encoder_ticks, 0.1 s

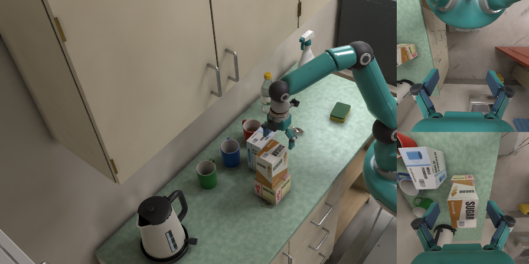R joints 29 2 93 -17 74 -26, 359 -470 252, 3 0 -100, 0 100 0, 96. L joints -56 23 60 -12 114 53, 304 -21 456, 0 0 -100, 0 100 0, 96. Torso joints 520. Camera 1307 178 1488, -47 -53 -71, -65 75 -12
2382,2072,3104,1852,2893,1747,96,1406,2306,2729,1913,3345,2653,96,520

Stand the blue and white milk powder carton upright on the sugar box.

2449,2013,3161,1875,2854,1681,96,1406,2308,2727,1912,3345,2653,96,519
